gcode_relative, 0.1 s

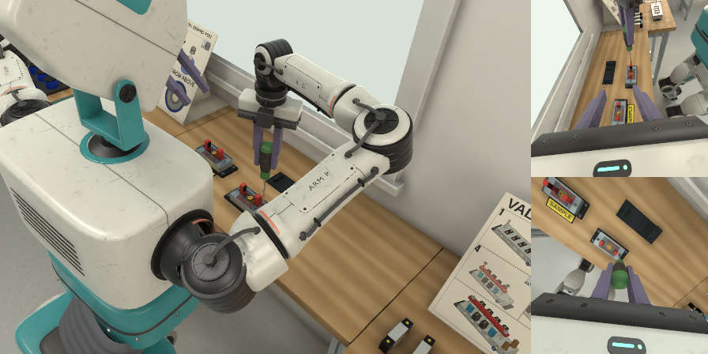R 421 -23 188, 0 0 -100, 37 -93 0, 29. L 452 243 238, 10 -76 -64, -99 -8 -7, 60. Base. Camera -213 -504 844, 60 45 -66, 64 -77 6

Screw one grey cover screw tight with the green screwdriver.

T1 G91 G1 X0.0 Y0.0 Z0.0 A0.0 B0.0 C-12.1 S0.0
